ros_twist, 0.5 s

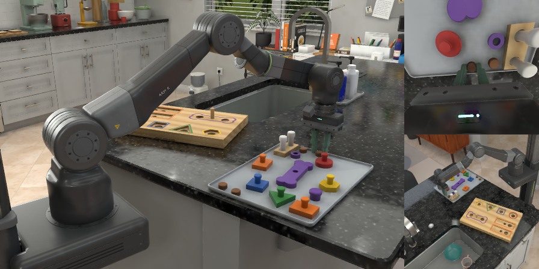R 767 -133 23, -1 0 -100, -23 97 0, 23. Base. Camera -248 -881 531, 56 75 -35, 80 -60 -1

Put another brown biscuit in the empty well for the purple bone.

twist: {linear: {x: 0.000, y: 0.000, z: 0.038}, angular: {x: 0.00, y: 0.01, z: 0.00}}
gripper: {position: 0.019}
cmd_vel: {linear: {x: 0.000, y: 0.000}, angular: {z: 0.000}}
